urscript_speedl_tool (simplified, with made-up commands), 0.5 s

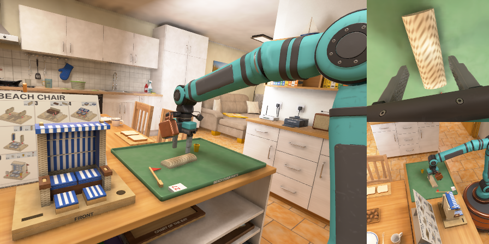R 14 264 810, 0 100 0, 72 0 -69, 68. Base. Camera 1136, 2 18 98, 100 -9 0

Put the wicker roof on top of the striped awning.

speedl(in_tool([-0.001, -0.001, 0.082, 0.00, 0.00, 0.01]), a=5)
rq_move(97)
set_base([0.000, 0.000, 0.000])
